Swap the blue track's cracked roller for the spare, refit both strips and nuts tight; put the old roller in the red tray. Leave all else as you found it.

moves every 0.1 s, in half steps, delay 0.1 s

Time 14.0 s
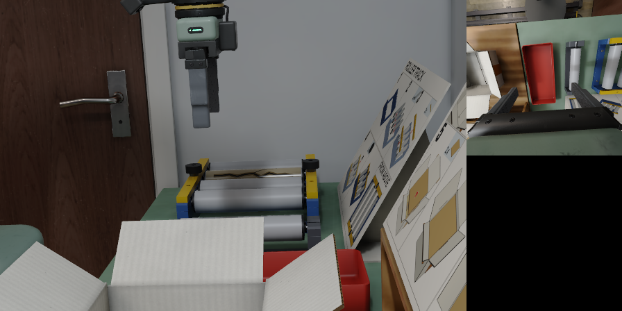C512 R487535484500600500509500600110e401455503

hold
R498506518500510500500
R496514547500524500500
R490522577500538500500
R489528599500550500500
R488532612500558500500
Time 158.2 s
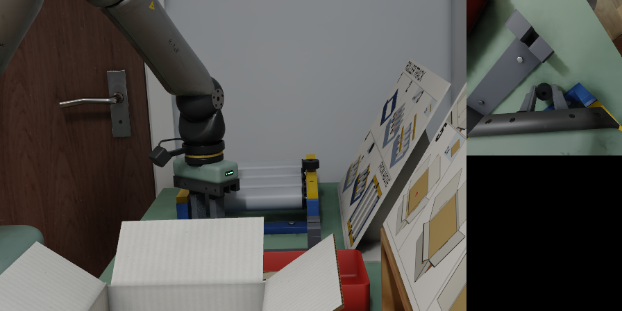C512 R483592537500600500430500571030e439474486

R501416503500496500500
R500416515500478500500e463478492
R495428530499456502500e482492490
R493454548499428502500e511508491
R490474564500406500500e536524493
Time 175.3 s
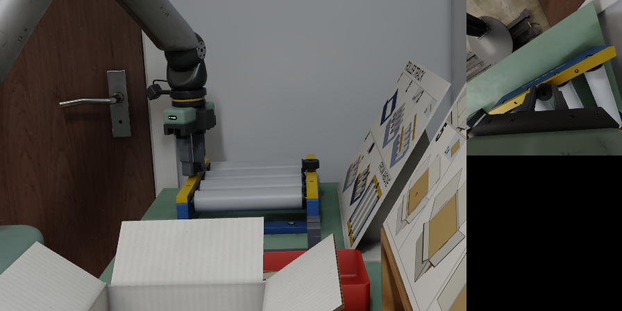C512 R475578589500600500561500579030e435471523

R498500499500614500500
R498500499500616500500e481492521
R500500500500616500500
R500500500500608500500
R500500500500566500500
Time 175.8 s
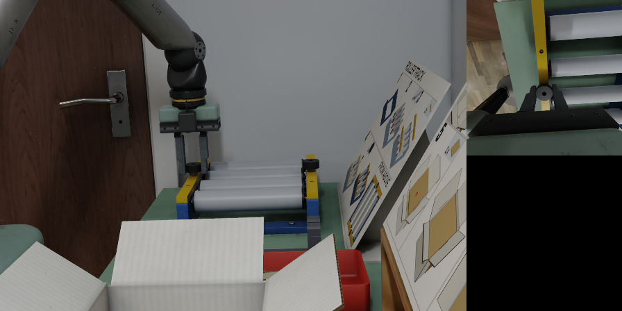C512 R475578589500600500598500481030e429468530

R500500500500522500500
hold
hold
R500500500500500500512
hold
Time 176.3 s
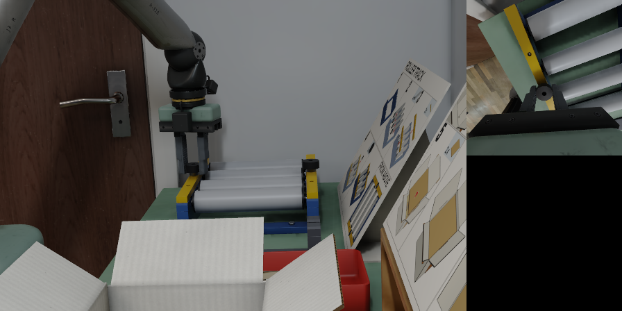C512 R475578589500600500593500462030e427468532

hold
hold
R500500500500490500500
R500500500500450500500
R500500500500406500500
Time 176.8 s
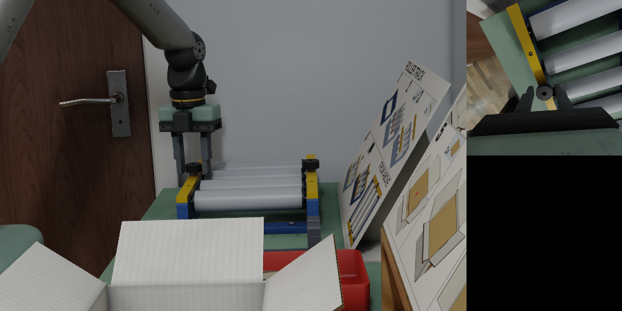C512 R475578589500600500595500470042e427468532

R500500500500388500500e523508474
R498500499500384500500
R501500498500384500500
R500500500500384500500
R500500500500384500500e529512474
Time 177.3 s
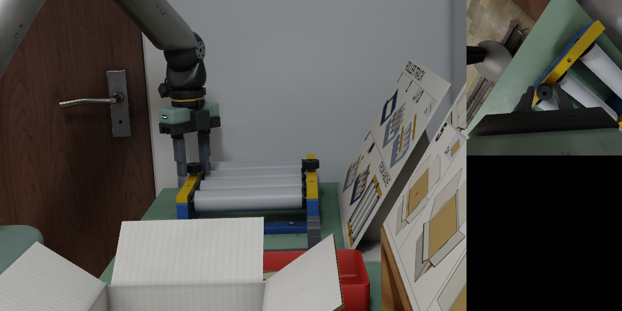C512 R475578589500600500572500570042e433470526

R500500500500384500500
R500500500500386500500
R497502501500386500500e532520472
R500502500500384500500
R501500498498384499500
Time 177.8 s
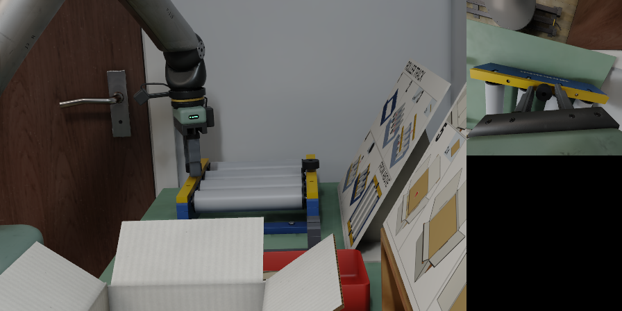C512 R475578589500600500469500595042e441473518

R500500500498384499500e534526473
R500500500500386500500
R503500499499386502500
R499500502500384500500e536534474
R499502502500384500500
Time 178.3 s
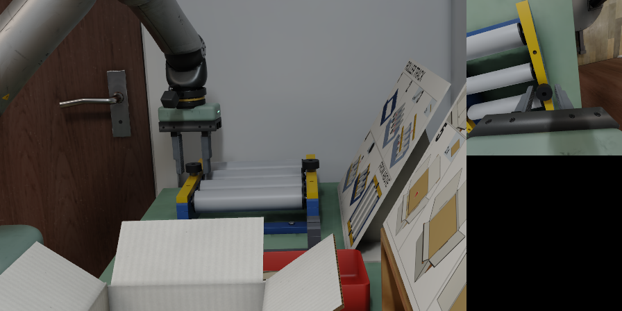C512 R475578589500600500401500514042e450481511

R501502498500384500500
R500500500500384500500e533540475
R500500500500384500500
R500500500500386500500e531542481
R500500500500384500500
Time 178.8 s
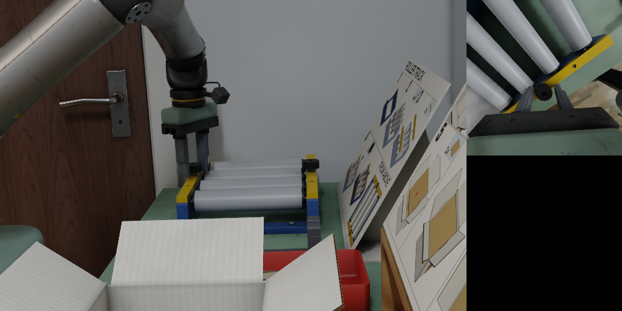C512 R475578589500600500444500417042e459491504

R500502500500384500500e528544484
R500500500500394500460
R500500500500434500460
R500500500501478498470
hold
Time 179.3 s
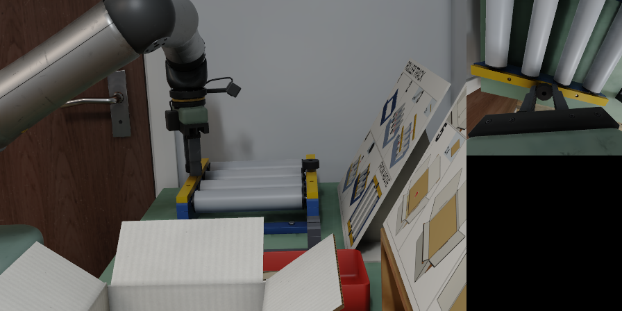C512 R475578589500600500526500403030e465501501

R500500500500508500500
R500500500500550500500e492486504
R500500500500594500500
R500500500500612500500
R500500500500616500500e472460514
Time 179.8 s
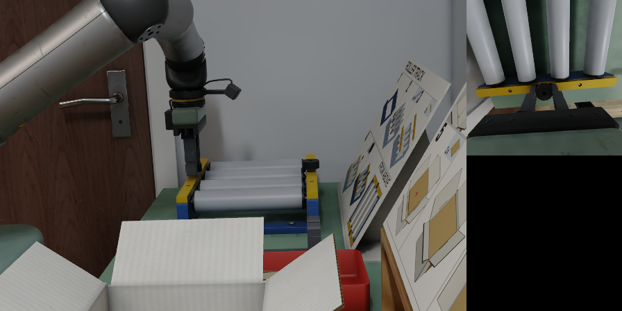C512 R475578589500600500478500402030e463497502

R500500500500616500500
R501500498500616500500
R501500498500616500500e468462521
R501500498500616500500
R499500497500616500500
